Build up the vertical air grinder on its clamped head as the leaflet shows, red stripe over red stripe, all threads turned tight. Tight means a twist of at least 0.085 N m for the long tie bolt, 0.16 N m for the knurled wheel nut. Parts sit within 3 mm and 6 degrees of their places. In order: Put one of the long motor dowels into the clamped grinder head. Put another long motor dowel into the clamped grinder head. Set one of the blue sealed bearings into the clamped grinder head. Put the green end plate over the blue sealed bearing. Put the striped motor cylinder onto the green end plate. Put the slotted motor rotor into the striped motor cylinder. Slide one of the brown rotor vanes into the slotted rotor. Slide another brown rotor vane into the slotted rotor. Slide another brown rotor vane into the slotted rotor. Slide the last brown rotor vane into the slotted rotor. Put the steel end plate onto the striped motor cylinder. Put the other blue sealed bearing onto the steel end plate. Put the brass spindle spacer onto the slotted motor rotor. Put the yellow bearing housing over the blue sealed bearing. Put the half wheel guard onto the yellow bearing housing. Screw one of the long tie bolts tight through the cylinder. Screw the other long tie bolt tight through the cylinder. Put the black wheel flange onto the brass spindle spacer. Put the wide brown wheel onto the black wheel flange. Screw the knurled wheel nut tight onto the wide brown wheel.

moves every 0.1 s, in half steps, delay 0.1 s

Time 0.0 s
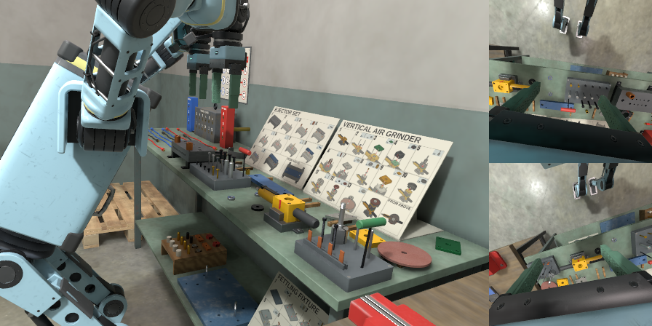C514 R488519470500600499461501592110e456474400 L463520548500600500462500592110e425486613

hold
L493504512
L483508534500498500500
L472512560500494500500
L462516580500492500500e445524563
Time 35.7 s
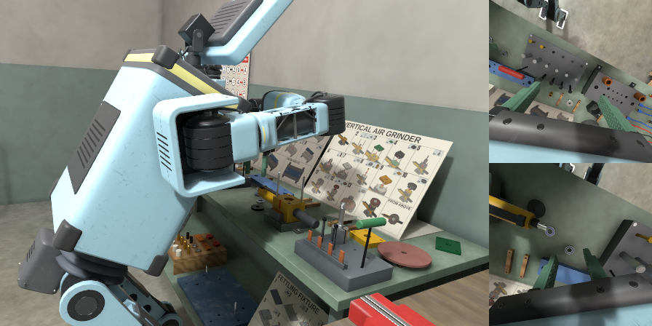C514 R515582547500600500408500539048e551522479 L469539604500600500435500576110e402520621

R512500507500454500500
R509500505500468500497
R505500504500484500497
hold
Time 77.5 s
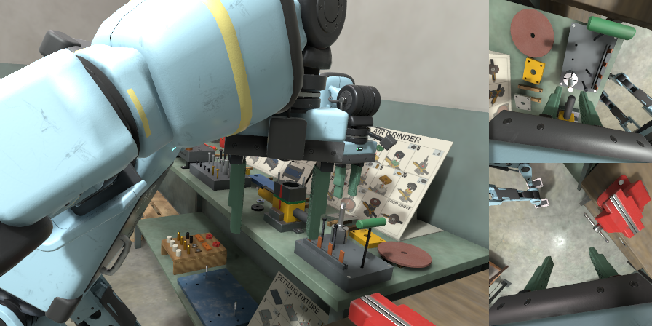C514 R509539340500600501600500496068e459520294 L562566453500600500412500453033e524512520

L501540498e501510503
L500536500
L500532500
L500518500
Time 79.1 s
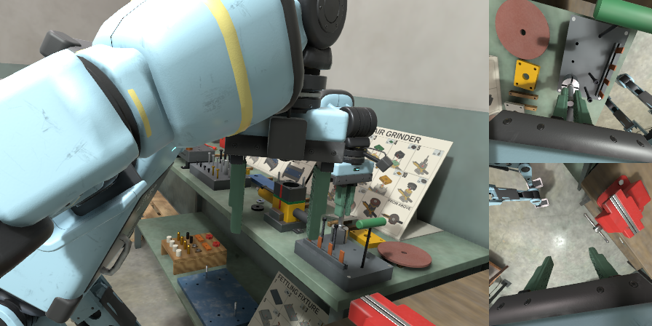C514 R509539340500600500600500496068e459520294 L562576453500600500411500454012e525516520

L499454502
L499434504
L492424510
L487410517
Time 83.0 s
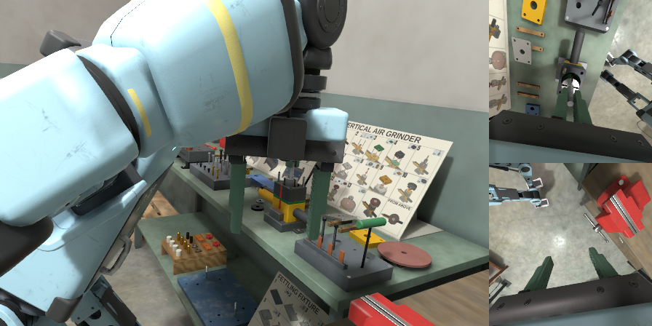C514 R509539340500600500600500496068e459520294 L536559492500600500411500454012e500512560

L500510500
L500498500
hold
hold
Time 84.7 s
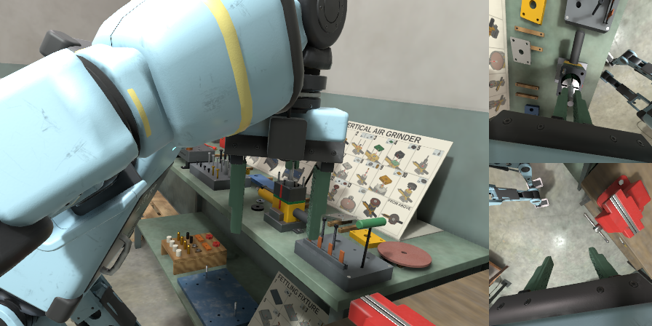C514 R509539340500600501600500496068e459520294 L536560492500600499411500454012e500513560

L497498497
L494498498
L494496498
L498496499
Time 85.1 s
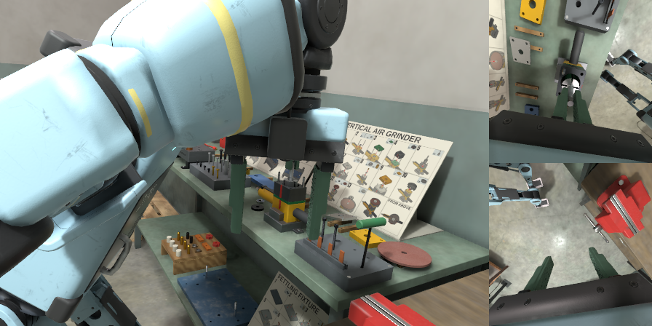C514 R509539340500600500600500496068e459520294 L536560491500600500411500454012e501513560

L500498500
L502502501
L502506501
L500508500
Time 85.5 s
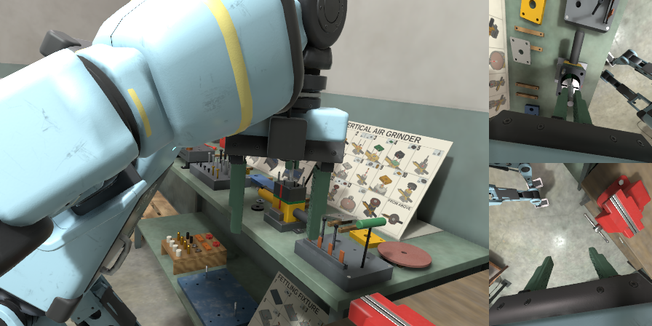C514 R509539340500600500600500496068e459520294 L536560491500600500411500454012e501513560

L500508500
L500506500
L498506499
L498508499
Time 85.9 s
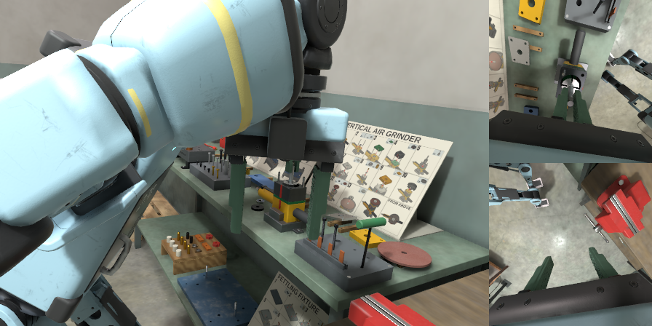C514 R509539340500600500600500496068e459520294 L536562491500600500411500454012e501514560

L500508500
L500504500
hold
hold
L500498500
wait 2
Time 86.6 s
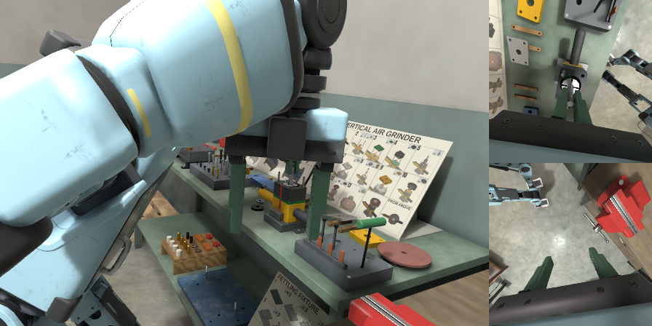C514 R509540340500600500600501496068e459520294 L536563491500600500411500454012e501515560

hold
L500500500500500500511
hold
hold
hold
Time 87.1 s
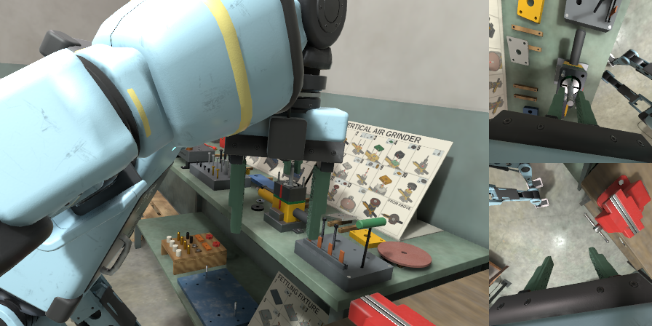C514 R509539340500600501600500496068e459520294 L536563491500600500411500454023e501515560

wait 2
L500478500
L501454498
L500436487
L504430472500500500497
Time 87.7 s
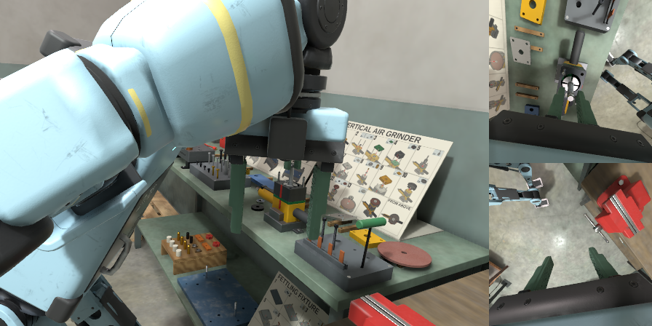C514 R509539340500600500600500496068e459520294 L536559491500600500411500454023e501513560

L511452440e535462445
L517478408e549462424
L518498392
L519508390501500498497
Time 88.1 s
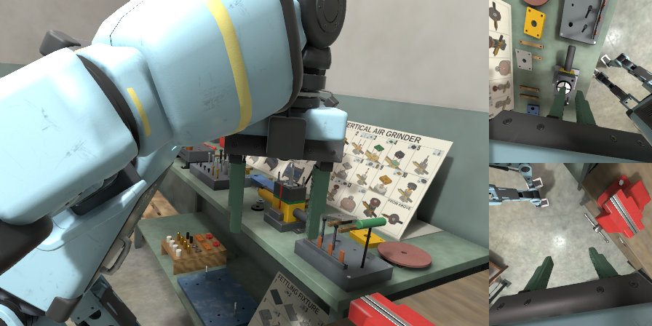C514 R509539340500600500600500496068e459520294 L538548479500600500411500454020e508505549

L519528396
L516548404
L513572424
L511590442e529532451
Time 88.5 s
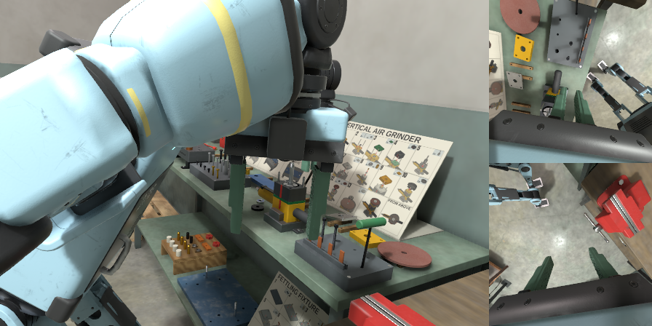C514 R509539340500600500600500496068e459520294 L542554456500600501411500454017e519505529

L506596460
L505588470
L503568480
L502546488
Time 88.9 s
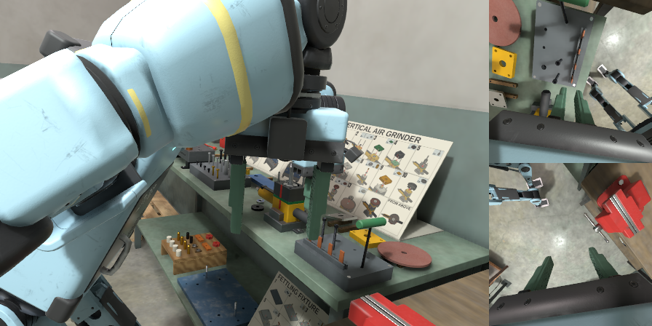C514 R509539340500600500600500496068e459520294 L544573446500600501411501454017e524513520

L500522494
L501506498
L500500500
hold
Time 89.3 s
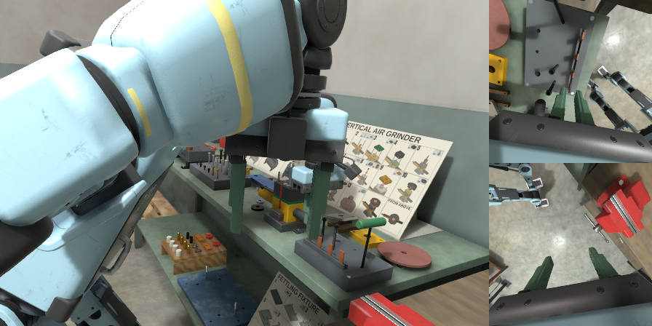C514 R509539340500600500600500496068e459520294 L544579444501600500411501454017e525516519

L500502500499500502500
L500514500
L502526501499498502500
L502530501
L500524500
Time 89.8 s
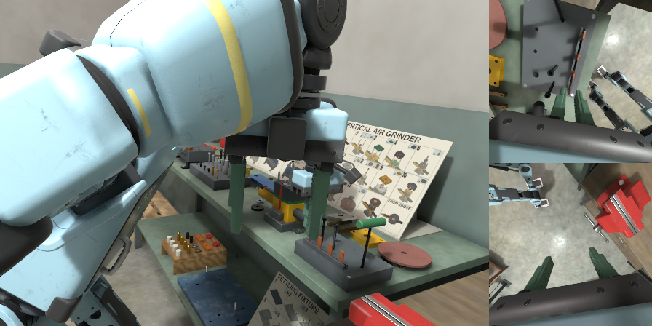C514 R509539340500600500600500496068e459520294 L544582444499600500412499453017e526518519

L500514500
L500504500
hold
hold
L500500500500500500484
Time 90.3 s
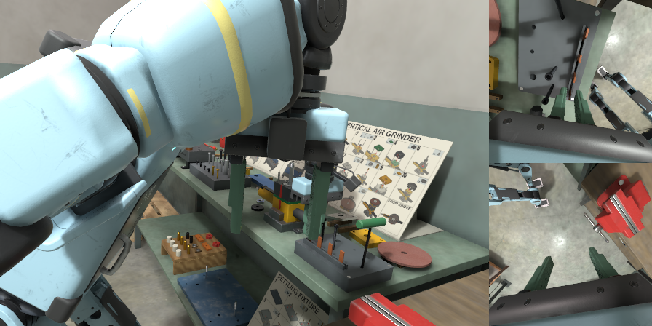C514 R509539340500600501600500496068e459520294 L544586444499600500412499453017e526520519

hold
hold
hold
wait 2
L499478502
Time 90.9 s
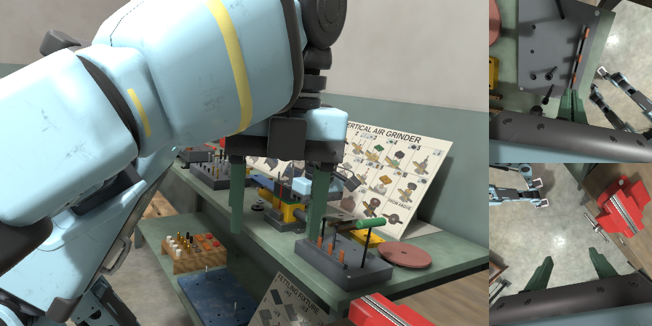C514 R509539340500600500600500496068e459520294 L544586444499600500412499453002e526520519

L499454504
L500430513
L498418523e484456520
L495410537e477450534
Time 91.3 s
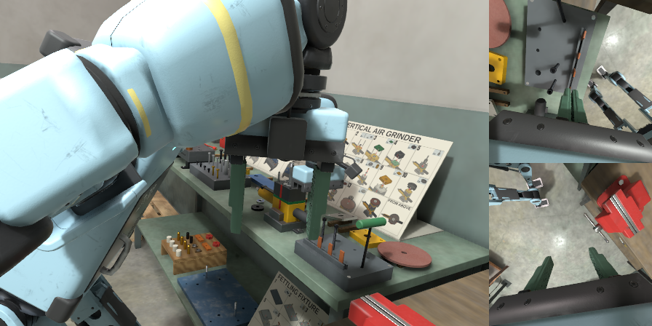C514 R509539340500600501600500496068e459520294 L544577445499600500412499453002e525516520

L492412550
L490434573
L488460591
L486480601
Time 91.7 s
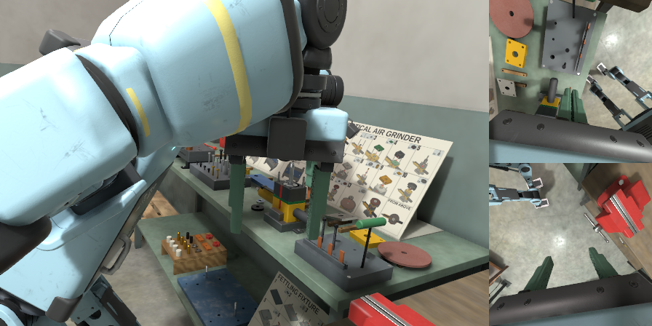C514 R509539340500600501600500496068e459520294 L542559456500600500412499453002e519507531

L486494603
L488502598e450512580
L488506585503500499500e453510566
L492516557e466512545
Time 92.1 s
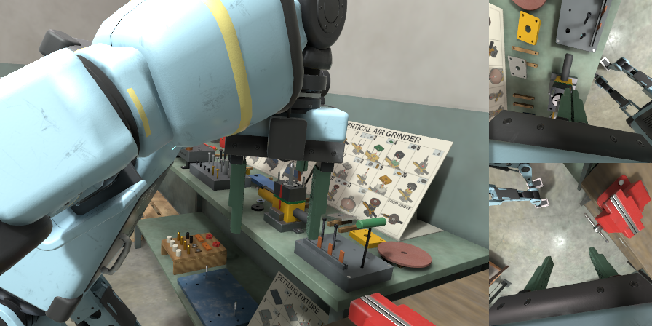C514 R509539340500600501600500496068e459520294 L540557478499600499412499453002e509510549

L495524530
L498518510
hold
hold
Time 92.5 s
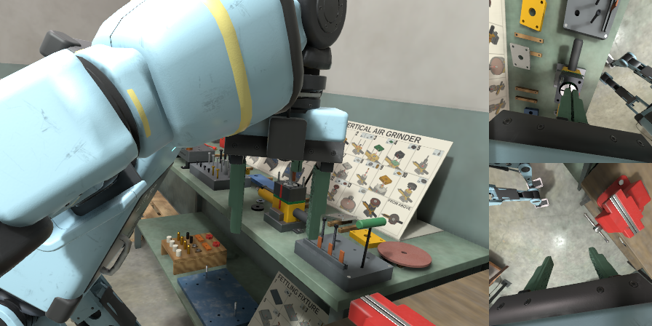C514 R509539340500600501600500496068e459520294 L538560487500600500412500453002e504512556

hold
L502508501498500499500
L502516501
L502514501
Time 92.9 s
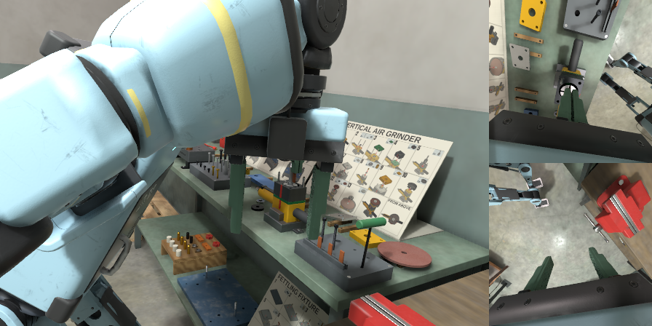C514 R509539340500600501600500496068e459520294 L539562487500600500412500453002e504512556

hold
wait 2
L498500499
hold
hold
